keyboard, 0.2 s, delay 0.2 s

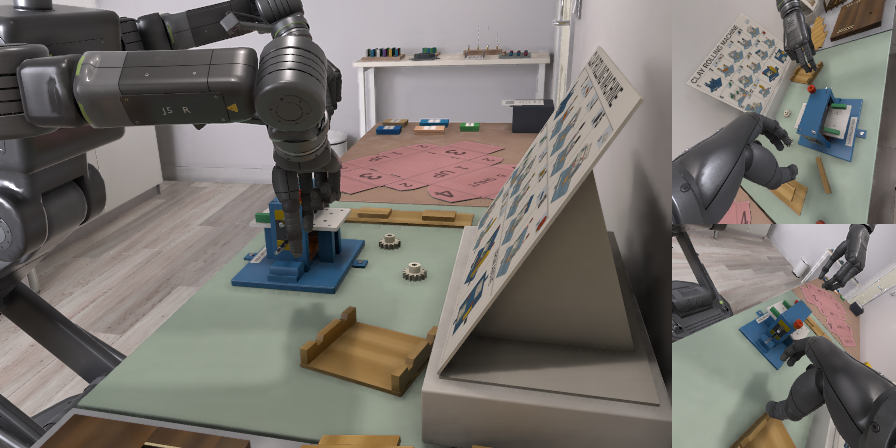R -60 278 735, 0 100 0, 2 0 100, 65, tips 15 7 124, 24 87 125, 6 86 125, -10 40 66, -21 39 59. L -55 210 1051, 0 100 0, -52 0 85, 30, tips 15 -24 125, 24 -69 125, 6 -69 125, -9 -40 66, -21 -39 59. Base. Camera 402, -2 34 94, 100 5 0

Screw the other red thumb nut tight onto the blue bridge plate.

R> x1 L> f13 w15 q4 z4
